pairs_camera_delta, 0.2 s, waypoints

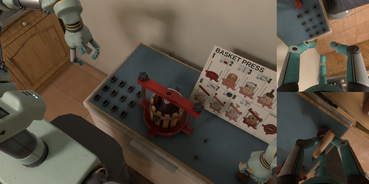R 427 303 843, 3 53 85, -57 71 -42, 13, tips 0 -13 146, 13 8 147, -13 8 147. L -205 -138 855, 3 52 85, -47 76 -45, 46, tips 0 31 146, 27 -16 147, -27 -15 147. Base. Camera 990, -3 -52 -85

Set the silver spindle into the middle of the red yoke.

R: position x=-2 y=-27 z=-43 rotation rx=+0.0 ry=-0.5 rz=-0.8 grip=-2 thumb thumb_x=+0 thumb_y=+22 thumb_z=-13 index index_x=-28 index_y=-17 index_z=-20 middle middle_x=+27 middle_y=-16 middle_z=-20 | L: position x=+0 y=+0 z=+0 grip=-1 thumb thumb_x=+0 thumb_y=-1 thumb_z=+0 index index_x=+0 index_y=+0 index_z=+0 middle middle_x=+0 middle_y=+0 middle_z=+0 | base forward=+0 left=+0 turn_left=+0.0
